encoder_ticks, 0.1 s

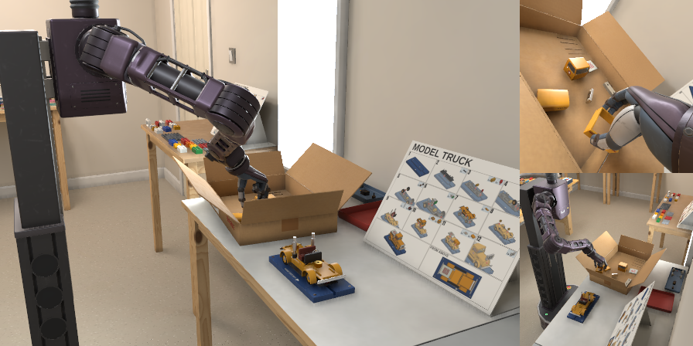R joints 64 45 -110 115 12 -58 90, 428 -106 101, 0 0 -100, 98 21 0, 42, tips 13 12 105, 20 67 105, 5 67 105, -8 35 48, -18 35 43. Torso joints 806. Base. Camera -107 -1347 575, 39 88 -28, 91 -41 -1
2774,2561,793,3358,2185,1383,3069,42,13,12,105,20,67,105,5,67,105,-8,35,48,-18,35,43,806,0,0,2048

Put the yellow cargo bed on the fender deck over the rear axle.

2836,2608,813,3440,2262,1344,3027,28,14,27,102,19,59,105,5,59,103,-8,34,48,-18,35,43,806,0,0,2048
